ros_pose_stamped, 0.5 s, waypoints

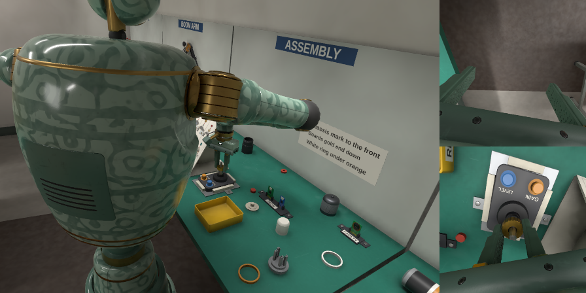R 387 -195 82, 0 0 -100, 31 95 0, 29. L 401 400 180, 0 1 -100, -42 91 1, 110. Base. Camera -535 -384 623, 88 19 -44, 25 -97 8
right_pose: {position: {x: 0.3866, y: -0.1951, z: 0.0816}, orientation: {x: -0.156, y: -0.988, z: 0.002, w: 0.000}}
right_gripper: {position: 0.0289}
left_pose: {position: {x: 0.4008, y: 0.4001, z: 0.1804}, orientation: {x: -0.213, y: 0.977, z: 0.003, w: 0.000}}
left_gripper: {position: 0.1100}
base: {forward: 0.0000, left: 0.0000, turn_left: 0.000}

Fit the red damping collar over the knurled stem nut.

right_pose: {position: {x: 0.3865, y: -0.1947, z: 0.0838}, orientation: {x: -0.166, y: -0.986, z: 0.002, w: 0.001}}
right_gripper: {position: 0.0499}
left_pose: {position: {x: 0.4007, y: 0.4003, z: 0.1804}, orientation: {x: -0.213, y: 0.977, z: 0.003, w: 0.000}}
